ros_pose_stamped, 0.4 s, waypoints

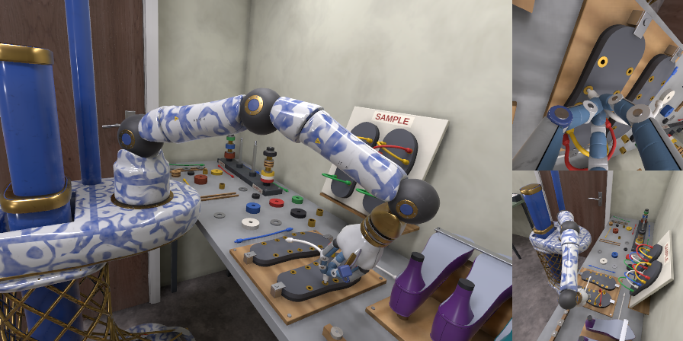R 382 -406 74, -5 50 -86, 8 86 50, 0, tips 0 0 146, 7 5 149, -7 5 149. Base. Camera -55 -769 451, 50 82 -29, 86 -49 9
pose: {position: {x: 0.3818, y: -0.4055, z: 0.0740}, orientation: {x: -0.032, y: -0.965, z: -0.259, w: 0.034}}
gripper: {position: 0.0000}
thumb: {thumb_x: 0.0000, thumb_y: -0.0005, thumb_z: 0.1460}
index: {index_x: 0.0069, index_y: 0.0053, index_z: 0.1488}
middle: {middle_x: -0.0070, middle_y: 0.0050, middle_z: 0.1488}
base: {forward: 0.0000, left: 0.0000, turn_left: 0.000}

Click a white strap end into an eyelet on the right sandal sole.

pose: {position: {x: 0.3836, y: -0.4028, z: 0.0628}, orientation: {x: -0.032, y: -0.966, z: -0.255, w: 0.031}}
gripper: {position: 0.0635}
thumb: {thumb_x: 0.0000, thumb_y: 0.0343, thumb_z: 0.1162}
index: {index_x: -0.0369, index_y: -0.0214, index_z: 0.0972}
middle: {middle_x: 0.0368, middle_y: -0.0213, middle_z: 0.0971}
base: {forward: -0.0001, left: 0.0001, turn_left: 0.000}
